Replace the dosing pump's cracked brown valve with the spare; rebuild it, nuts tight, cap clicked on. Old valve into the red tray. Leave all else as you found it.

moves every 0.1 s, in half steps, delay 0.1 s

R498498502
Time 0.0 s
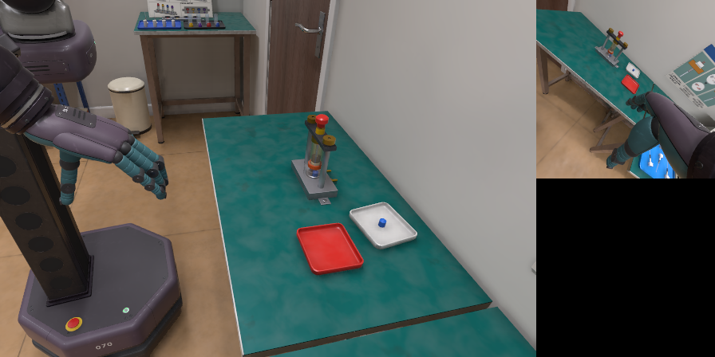C537 R451576337500600500594500535096t515488623i521606624m504606625r487607622l472604602e392470384

hold
Ri501500500r500489501l500498501
Ri502500500m501500500r500458494l502476507
R500500502i502500500m502500500r502437467l506446496
Rm502500500r503450448l507440468
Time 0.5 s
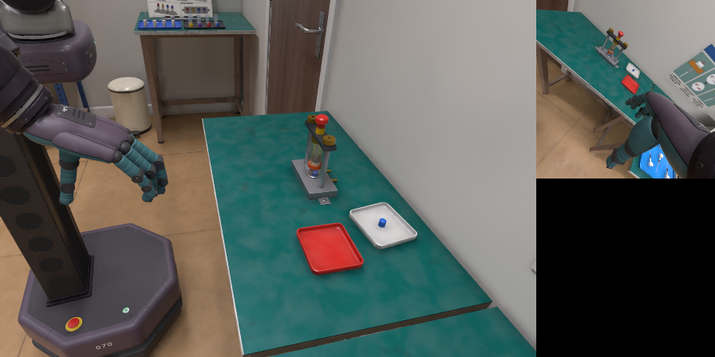C537 R451576337500600500594500535096t515488623i523605624m505606625r488561613l474575609e392470384

Rl505463455
Rl501490465
Rl500500486
Rr500501495l500501494
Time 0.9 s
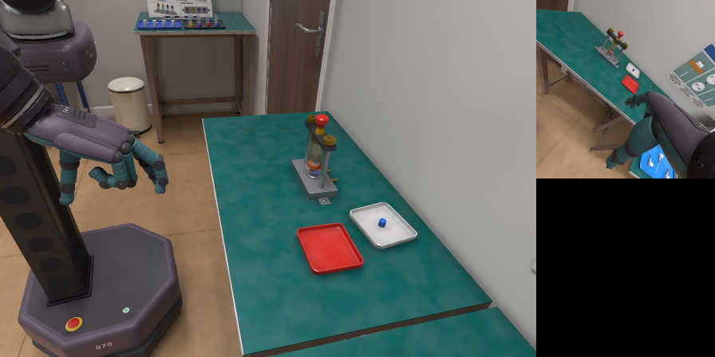C537 R451576337500600500594500535096t515488623i523606624m506606625r490539571l478538563e392470384

R498492502
R498478502e500482500
R498460502e500464500
R498444502e500448502
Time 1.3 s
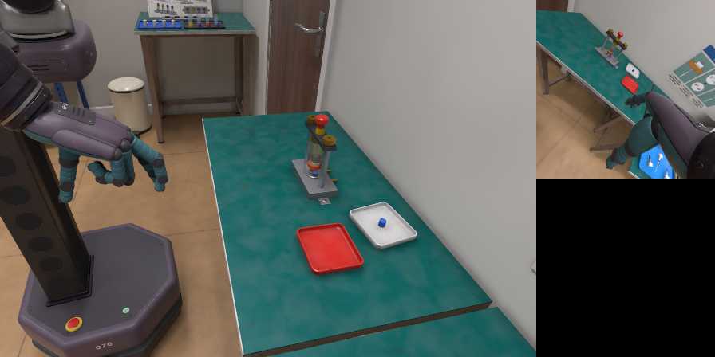C537 R451573337500600500594500535096t515488623i523606624m506606625r490540566l479539560e392468385

R500436502e500442502
R500438502e500442500
R500450502e502448496
hold
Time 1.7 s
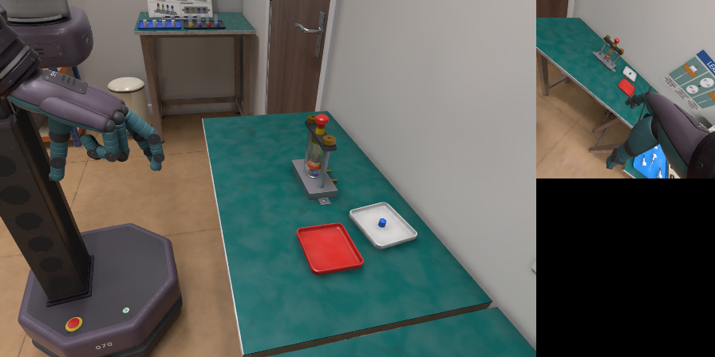C537 R451564337500600500594500535096t515488623i523606624m506606625r490540566l479539560e391459385

hold
hold
hold
hold
B501496499
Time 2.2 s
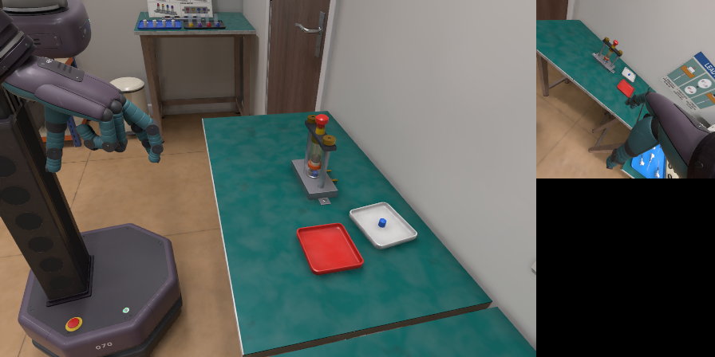C537 R451563337500600500594500535096t515488623i523606624m506606625r490540566l479539560e392457384

B503487496
B505474492
B508461489
B510450486
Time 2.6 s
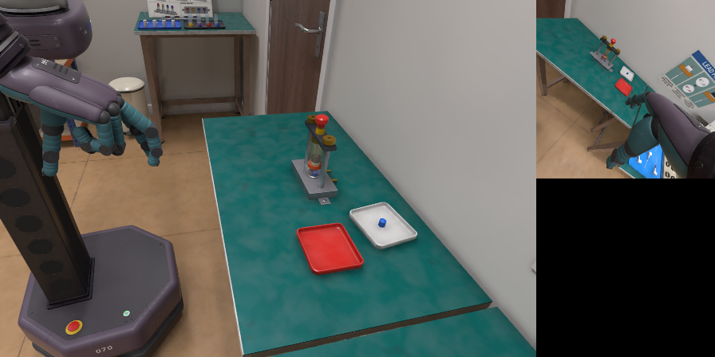C537 R452562333500600500594500534096t515488623i523606624m506606625r490540566l479539560e394457380

B511443484
B511440482
B511440482
B511442483
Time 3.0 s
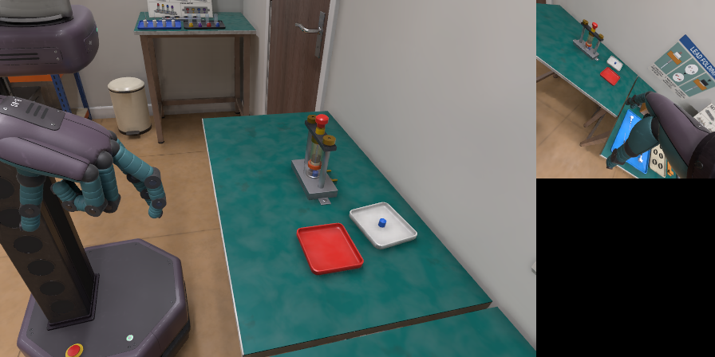C537 R460563304500600500596500529096t515488623i523606624m506606625r490540566l479539560e405457352

B510448485
B509457488
B506469491
B504482494
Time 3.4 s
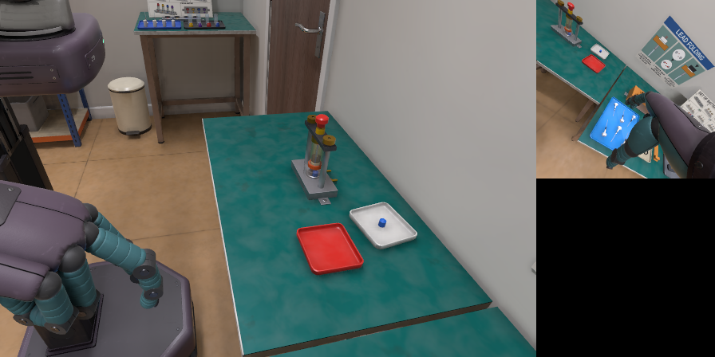C537 R465563282500600500597500525096t515488623i523606624m506606625r490540566l479539560e411456334

hold
hold
R498498502
hold
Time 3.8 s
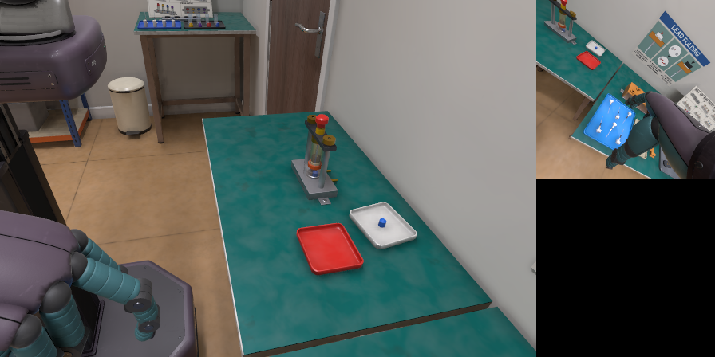C537 R465562280500600500597500524096t515488623i523606624m506606625r490540566l479539560e412456333

hold
hold
hold
hold
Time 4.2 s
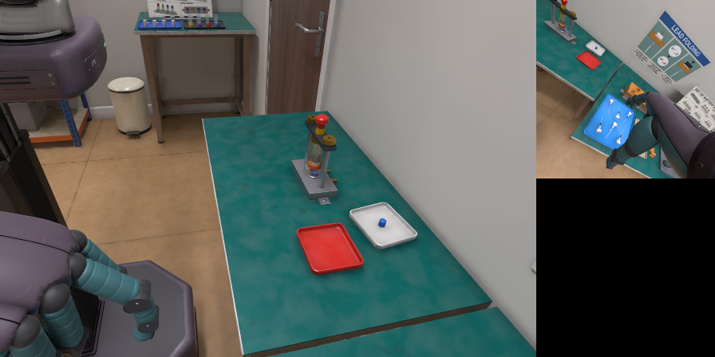C537 R465562279500600500597500524096t515488623i523606624m506606625r490540566l479539560e412456332

hold
R500500504500500502500
R503504510501502506500
R506508517501502512500
R509512525502504518500e521492512
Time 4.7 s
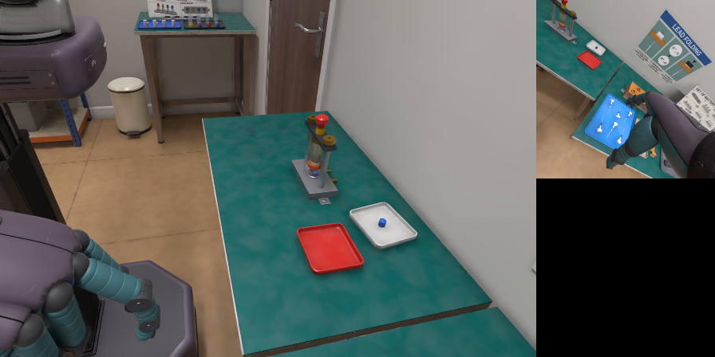C537 R466563280498600500597502524096t515488623i523606624m506606625r490540566l479539560e412456333

R511516533500506524500e528490515
R512518539499508528500e534488521
R515518545495510533500e543484528
R517518548494512537500e550482535
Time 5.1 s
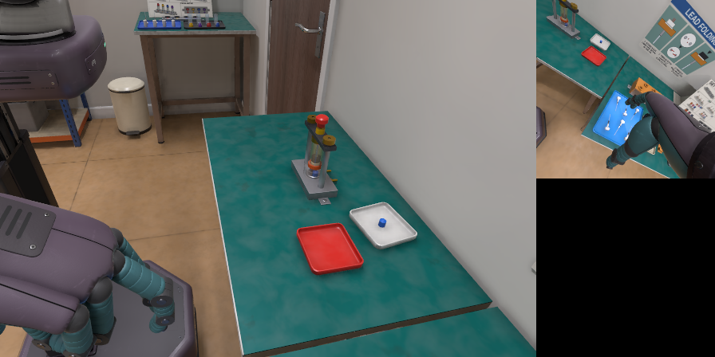C537 R467566285483599501597516520096t515488623i523606624m506606625r490540566l479539560e418454336

R521514550488514539500e557478542
R523512552482514538500e559478548
R529506551475516535500e560474556
R533502551471516531500e559474562
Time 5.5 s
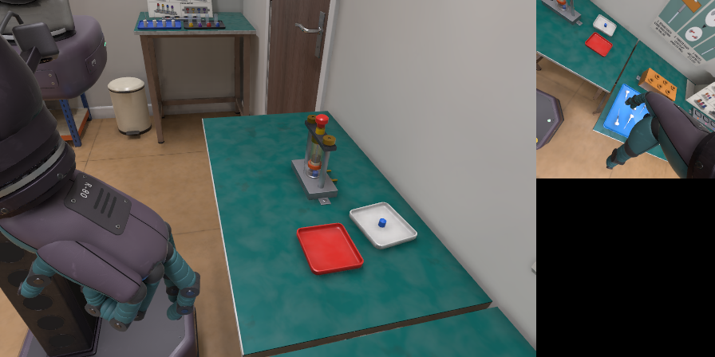C537 R469568292466594497593535512096t515488623i523606624m506606625r490540566l479539560e425452341

R544496552466516526500e558474570
R552490555462514518500e554474577
R563484560459510508500e549472583
R571478567458508498500e541470588
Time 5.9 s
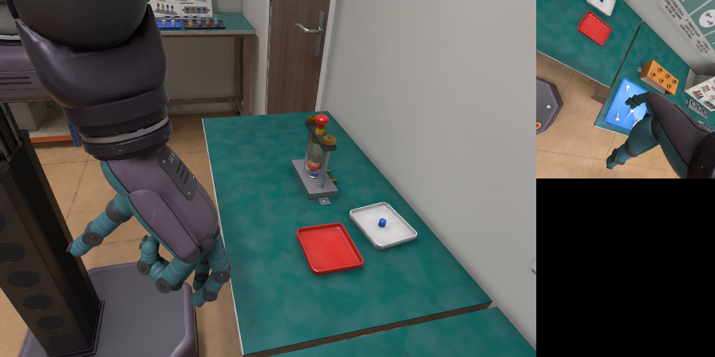C537 R476567299452586484588548497096t515488623i523606624m506606625r490540566l479539560e434448351

R582472576461504488500e536470591
R590470587466500479500e528470594
R595468601471496471500e520472592
R597468617478490466500e512474591
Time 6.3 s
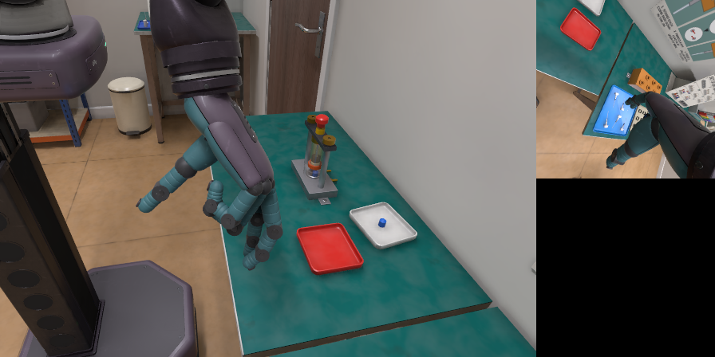C537 R489563310457584467590541485096t515488623i523606624m506606625r490540566l479539560e440443365

R594468633488486461500e503474590
R586472648498482460500e495476587
R575476661508480461500e488476582
R562478671516478464500e482478574
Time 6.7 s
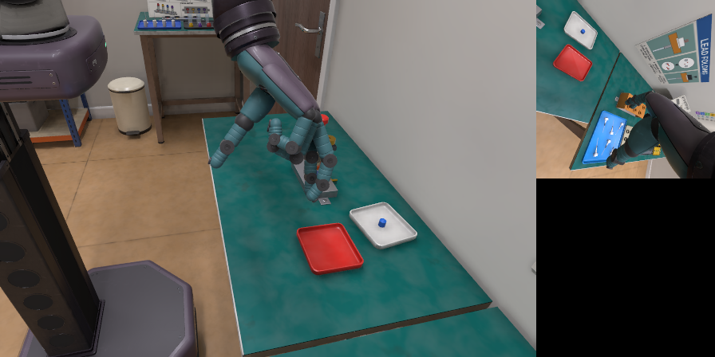C537 R506558333480589459598518492096t515488623i523606624m506606625r490540566l479539560e440438382

R545482678525476469500e477480567
R529486680530476475500e474482559
R510490676532476483500e471484553
R495494667535478488500e471486545
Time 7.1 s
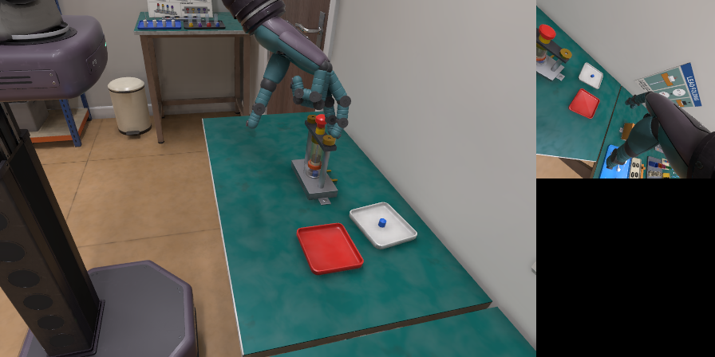C537 R513556358497595468600505504096t515488623i523606624m506606625r490540566l479539560e438436390

R482496655534478494500e472488539
R473498642534480498500e473488533
R465500624530482501500e475490527
R463500608526486503500e478492522
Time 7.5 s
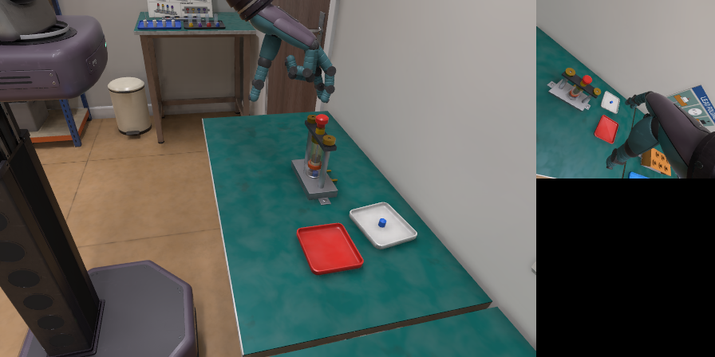C537 R510556386503599487598499517096t515488623i523606624m506606625r490540566l479539560e432433399

R463500588523488506500e482494518
R467500570519490506500
R475500549515492505500
R483500532
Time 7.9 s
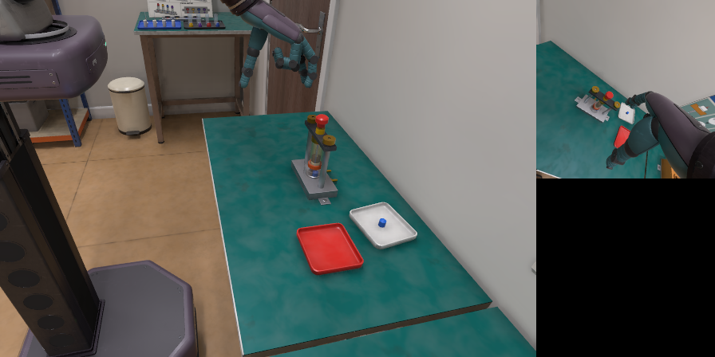C537 R505556398501600498597500523096t515488623i523606624m506606625r490540566l479539560e429432401

R490500515
hold
hold
hold
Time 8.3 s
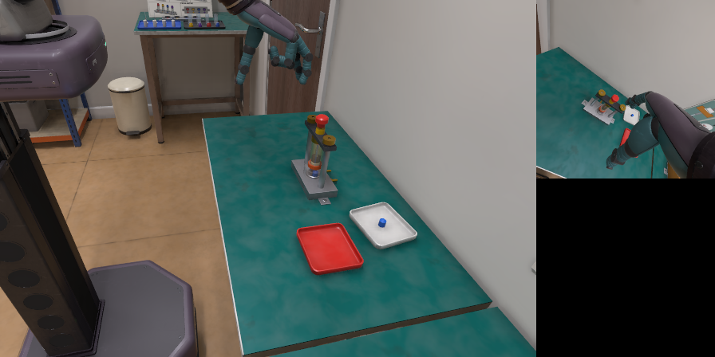C537 R504556401500600500597500524096t515488623i523606624m506606625r490540566l479539560e429432401

hold
hold
hold
R496498498
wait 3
R502500500t500501500i500499500m500499500
R517504504t500512501i500485501m500488500
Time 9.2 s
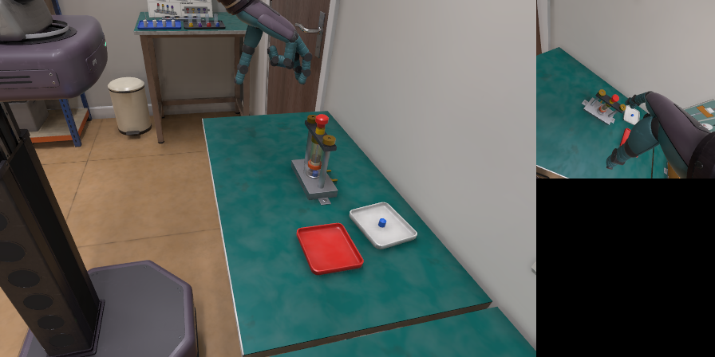C537 R504556401500600500597500524096t515488623i523605624m506606625r490540566l479539560e429432401

R536508514
R563516524t500514501i501487500m500488500
R584522533t500510500i501489500m500488500
R598532538t500511500i500488500m500488500
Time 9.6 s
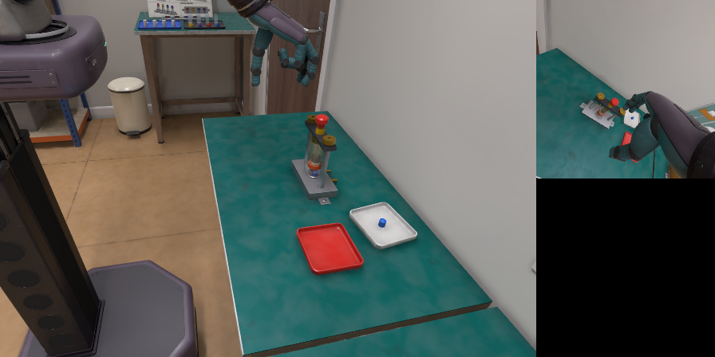C537 R512558404500600500597500524069t515504625i524587625m506590625r490540566l479539560e436435402

R605542541t500512500i500489500m500488500e591550529
R599554540t500511500i500495500m500490500e594558530
R586562535t500503500i500496500m500495500e590564533
R561566526t500502500i500498500m500496500
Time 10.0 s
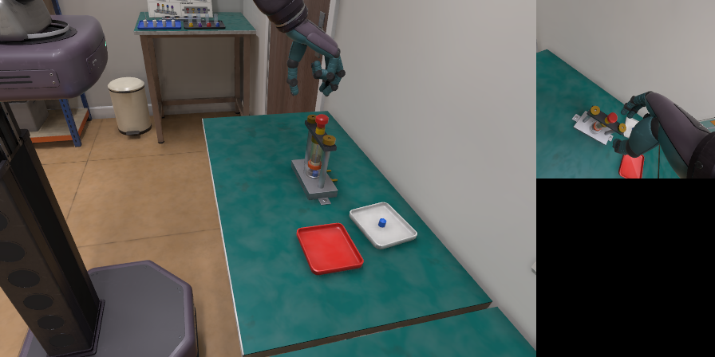C537 R527566410500600500597500524046t515516624i524577625m506577625r490540566l479539560e450443407

R540560516t500503500i500497500
R519542508t501518497i499491499m500491498r500500498l500500498
R508522501t500506499i500497499m500497499r500500499l501500500
R502508500500500500500t500497500i500503500m500502500r500500501
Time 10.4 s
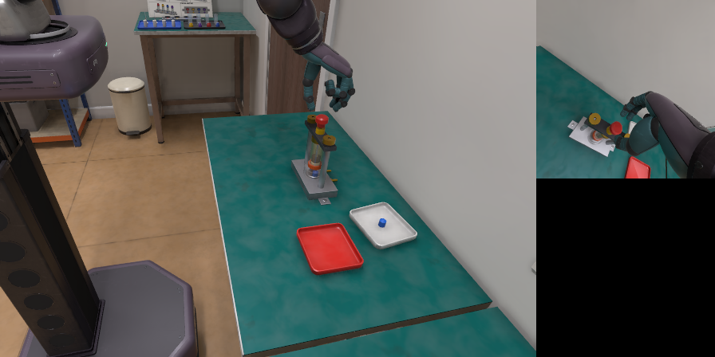C537 R533574412500600500597500524028t516527623i523570625m506571624r490540565l479539559e457450411

Rr500500501l500500501
hold
hold
R498498498
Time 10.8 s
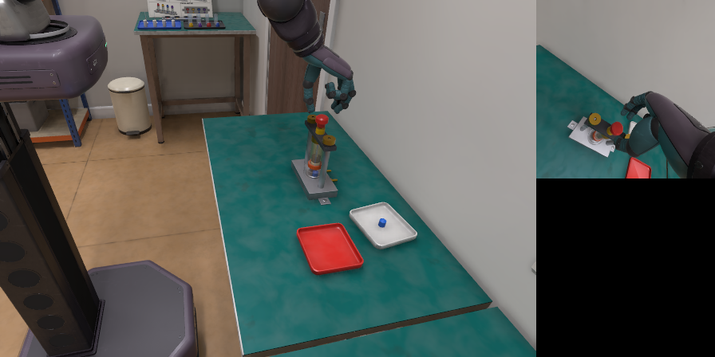C537 R533574412500600500597500524041t515519624i524575625m506575625r490540566l479539560e458450410

hold
R498500498
R498512498
R498526498t500506500i500496500m500496500
R498536498
R498534498i500495500m500496500
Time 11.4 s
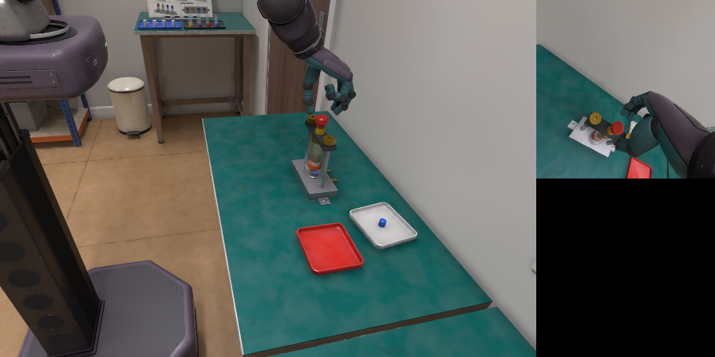C537 R533576412500600500597500524039t515520624i524574625m506574625r490540566l479539560e459451411

R498524498t500504500i500496500m500496500
R498512498i500496500m500496500
Rt500503500i500496500m500496500
Rt500503500i500496500m500496500
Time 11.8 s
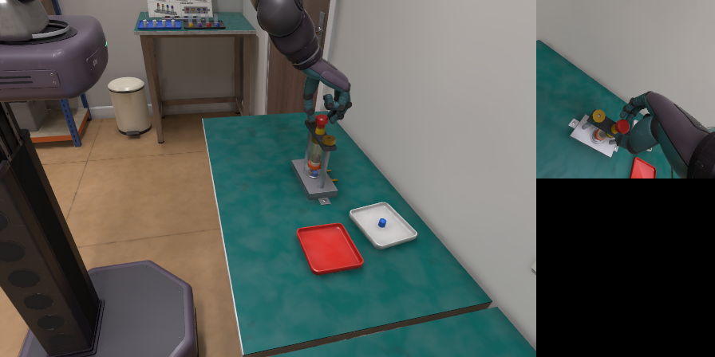C537 R533581412500600500597500524027t515526624i524568625m506568625r490540566l479539560e462454414

Rt500503500i500496500m500496500
Rt500499500i500498500m500496500
Rt500506498i500498499m500498499
Rt501519495i499492498m500493497r500500497l500500498
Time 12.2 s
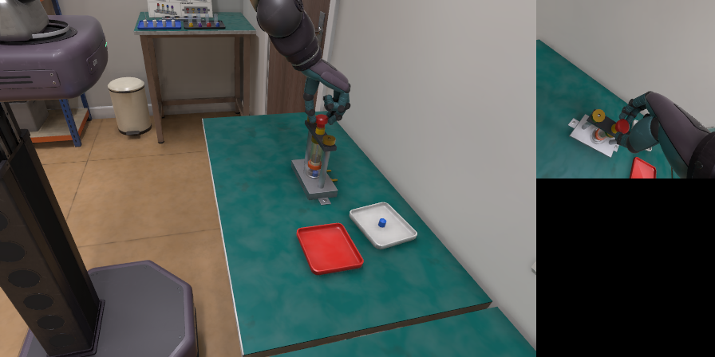C537 R533581412500600500597500524023t515526624i524565625m506564625r490540566l479539560e462454414

Rt503530489i498487496m500489495l501500497
Rt503530488i498485495m499486494r500500497
R498496498t503530488i497483494m499484493r500500497l501501497
R498484498r500500497
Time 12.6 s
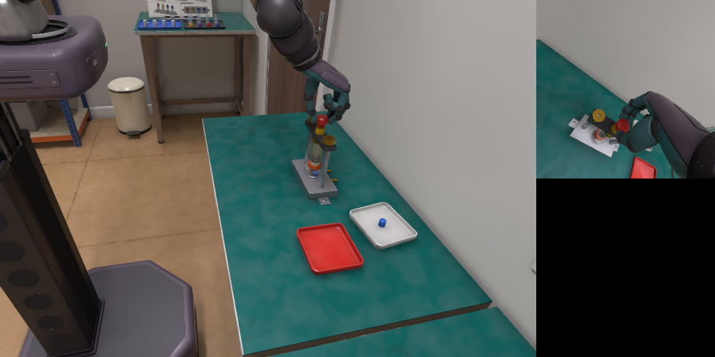C537 R533581412500600500597500524019t515530624i524565625m506565625r490540563l479539557e462454414

R498470500r500500497l500500498
R498456498m500485494r500500497l500500498
R498448498
R498452498r500501498l500501498
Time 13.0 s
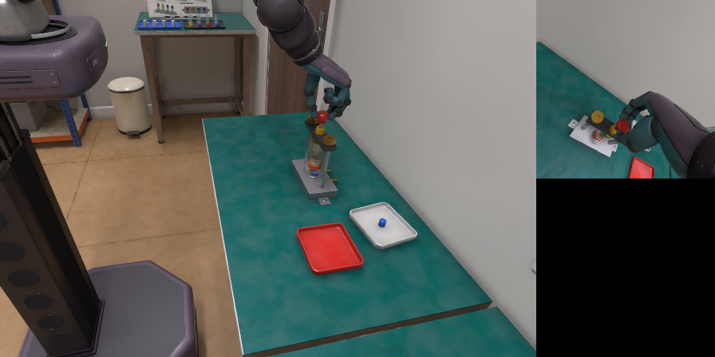C537 R533577412500600500597500524019t515530624i523564625m505564625r490540560l479540554e460452412

R500460498
R500474498
R498484500r499501498l500501499
R498486500
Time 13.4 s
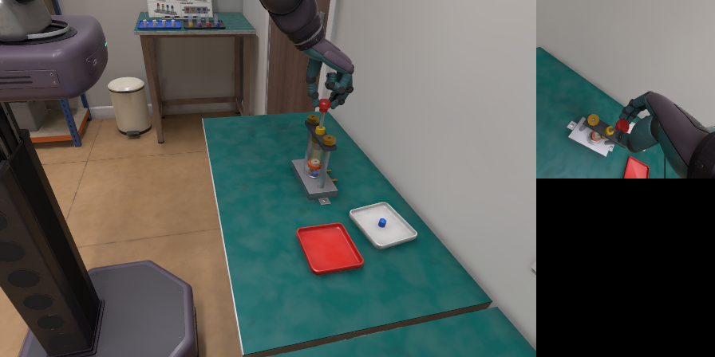C537 R533571412499600500597501524019t515530624i523564625m506564625r491541558l479541552e456448407

R496492498
R498494498502502500500m500485493r500502499l500500499
hold
R498494498
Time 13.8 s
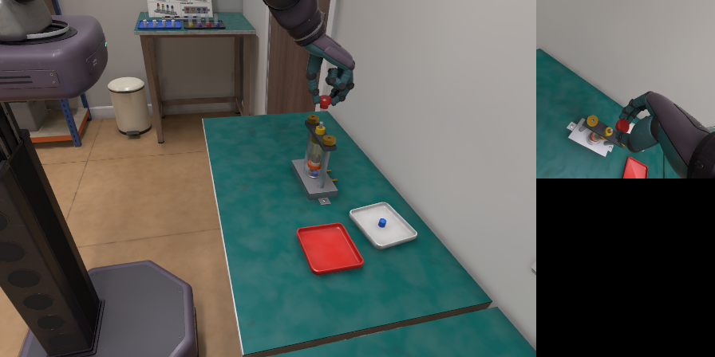C537 R533569412500600500597500524019t515530624i523564625m506564625r490542556l478542551e455447406

R496494498500500500500
hold
hold
hold
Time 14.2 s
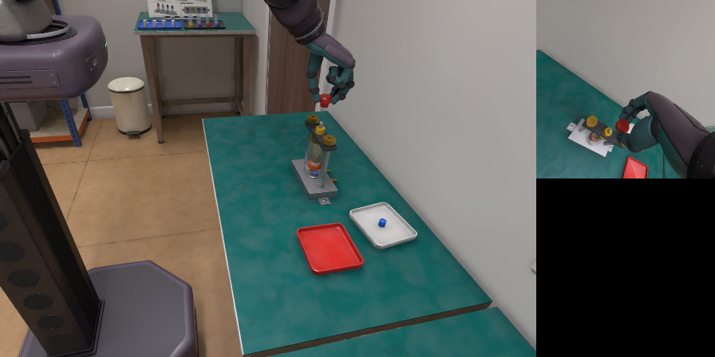C537 R533569412500600500597500524019t515530624i523564625m506564625r490543556l478542551e454446406

hold
R502504522t502528489i499485495m499486494
R505512546t502526490i499486495m499487494e509512531
R510532579t502525491i498487496m499488495e521528562
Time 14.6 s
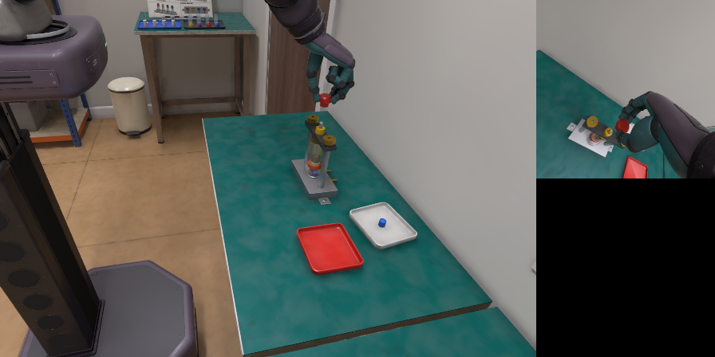C537 R533569414500600500597500524019t515530624i524564625m506564625r490543556l478542551e455447407

R513554601t502524492i498488497
R516576613t502523492m500489495
R514590615i498488496
R515600609
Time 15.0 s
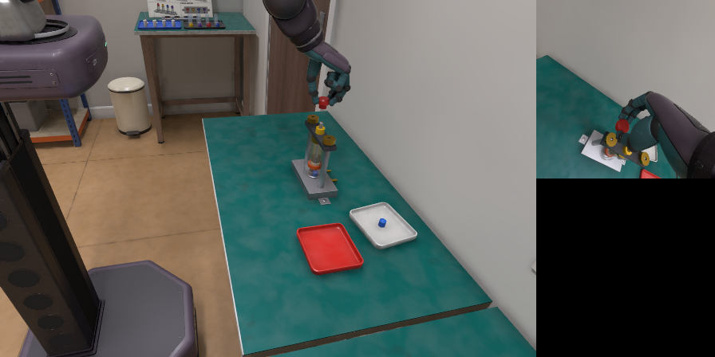C537 R535580431499600500597501524019t515529624i524564626m506564625r490543556l478542551e460455423

R513608603
R512618593t502522492i498489496
R510624581
R508628561t502522493e510636599
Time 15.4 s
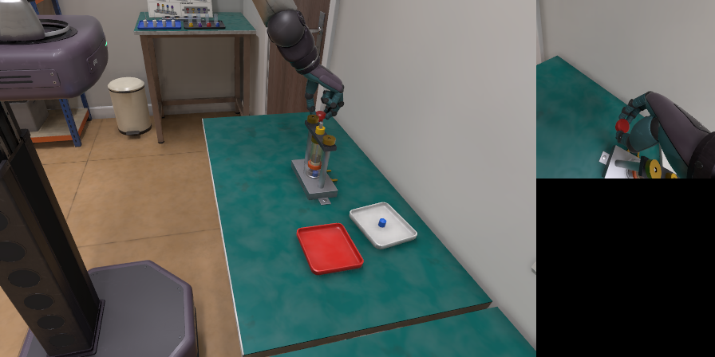C537 R537595445499600500597501524020t515529624i524564625m506564625r490543556l478542551e463468437

R505624544m500490496
R500606524
R499580510t501517495i499492498m500492497
R498548502t500506498i500497499m500497499
